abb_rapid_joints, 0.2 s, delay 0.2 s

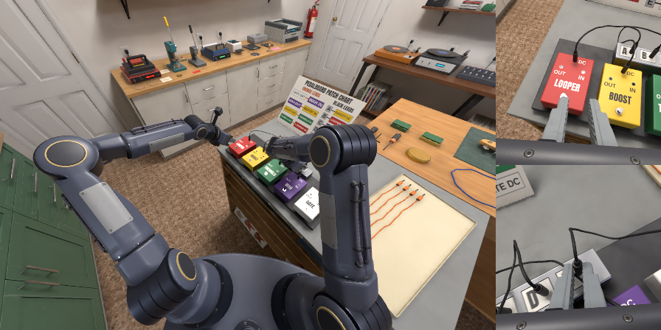R joints -30 54 -16 86 -60 63 124, 572 -187 94, 27 -66 -70, -92 -39 0, 10. L joints 39 43 58 95 -63 31 7, 620 161 179, 60 -38 -70, -53 -85 0, 22. Torso joints 578. Base. Camera 50 11 687, 64 8 -77, 12 -99 0
T_ROB_R: MoveAbsJ [-30.1,54.5,-16.3,85.8,-60.3,63.4,123.9], vmax, fine, tool0;
T_ROB_R: g_MoveTo 9.8;
T_ROB_L: MoveAbsJ [39.1,42.8,58.4,95.1,-62.8,31.1,7.1], vmax, fine, tool0;
T_ROB_L: g_MoveTo 22.3;
Set_torso [577.8];
Set_base [0.0,0.0,0.0];

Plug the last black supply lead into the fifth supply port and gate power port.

T_ROB_R: MoveAbsJ [-29.7,56.5,-16.7,85.8,-60.8,61.9,125.5], vmax, fine, tool0;
T_ROB_R: g_MoveTo 0.0;
T_ROB_L: MoveAbsJ [39.0,42.9,58.4,94.9,-62.8,31.2,7.0], vmax, fine, tool0;
Set_base [0.2,0.1,0.0];
